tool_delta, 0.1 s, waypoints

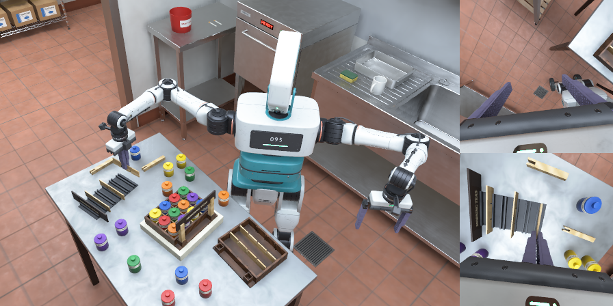R -418 1282 1240, -1 100 -2, 54 2 84, 3. L 573 1158 847, 0 100 0, -100 0 9, 128. Base. Camera 1406, 3 69 72, 100 -4 0

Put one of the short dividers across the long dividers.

R365502451509484468497 L500500499500500499500 B500500501
